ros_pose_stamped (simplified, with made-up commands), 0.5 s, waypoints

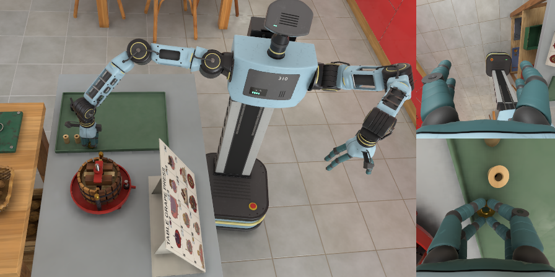R 228 -704 26, 0 0 -100, -100 -4 0, 1, tips 20 -7 131, 19 10 131, -19 9 131, -19 -8 131. L 489 228 413, 0 0 -100, 0 -100 0, 112, tips 19 66 131, 19 -66 131, -19 -66 131, -19 66 131. Base. Camera 1238 -321 1453, -61 6 -79, -4 99 11
right_pose: {position: {x: 0.2280, y: -0.7039, z: 0.0264}, orientation: {x: -0.720, y: 0.694, z: -0.001, w: 0.001}}
right_gripper: {position: 0.0014}
right_thumb: {thumb_x: 0.0201, thumb_y: -0.0072, thumb_z: 0.1306}
right_index: {index_x: 0.0186, index_y: 0.0104, index_z: 0.1313}
right_middle: {middle_x: -0.0186, middle_y: 0.0087, middle_z: 0.1314}
right_ring: {ring_x: -0.0186, ring_y: -0.0080, ring_z: 0.1313}
left_pose: {position: {x: 0.4886, y: 0.2278, z: 0.4129}, orientation: {x: 1.000, y: 0.000, z: -0.001, w: 0.000}}
left_gripper: {position: 0.1117}
left_thumb: {thumb_x: 0.0186, thumb_y: 0.0661, thumb_z: 0.1310}
left_index: {index_x: 0.0186, index_y: -0.0661, index_z: 0.1310}
left_middle: {middle_x: -0.0186, middle_y: -0.0661, middle_z: 0.1310}
left_ring: {ring_x: -0.0186, ring_y: 0.0661, ring_z: 0.1310}
base: {forward: 0.0000, left: 0.0000, turn_left: 0.000}

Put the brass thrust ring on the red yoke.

right_pose: {position: {x: 0.2408, y: -0.7054, z: 0.0697}, orientation: {x: -0.720, y: 0.694, z: 0.002, w: 0.000}}
right_gripper: {position: 0.0000}
right_thumb: {thumb_x: 0.0189, thumb_y: 0.0044, thumb_z: 0.1247}
right_index: {index_x: 0.0186, index_y: -0.0091, index_z: 0.1208}
right_middle: {middle_x: -0.0186, middle_y: -0.0104, middle_z: 0.1209}
right_ring: {ring_x: -0.0186, ring_y: 0.0113, ring_z: 0.1207}
left_pose: {position: {x: 0.4885, y: 0.2281, z: 0.4131}, orientation: {x: 1.000, y: 0.000, z: 0.000, w: 0.001}}
base: {forward: -0.0001, left: 0.0000, turn_left: 0.000}
